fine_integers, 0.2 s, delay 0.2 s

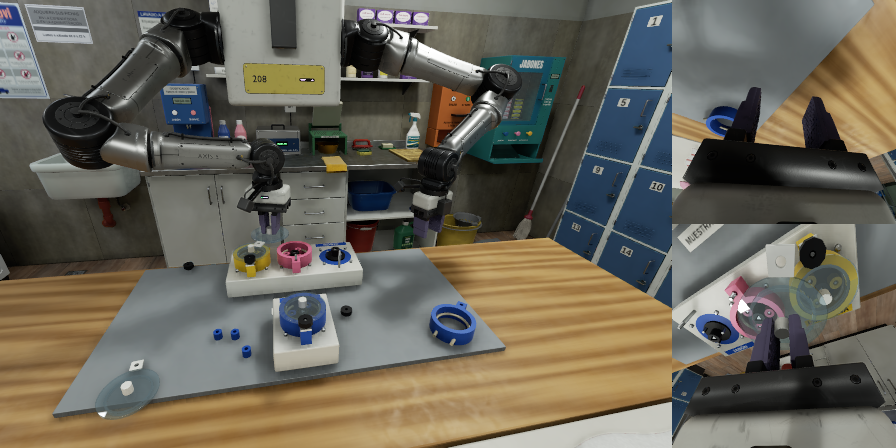R 290 -59 172, 0 0 -100, -28 -96 0, 14. L 315 348 151, 0 0 -100, -42 91 0, 50. Base. Camera 1000 -37 504, -89 18 -42, 19 98 2
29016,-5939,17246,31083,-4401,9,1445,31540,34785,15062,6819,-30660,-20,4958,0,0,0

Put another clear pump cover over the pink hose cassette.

27425,-1968,16976,31446,551,7,0,31527,34794,15064,6818,-30659,-13,4957,0,12,0
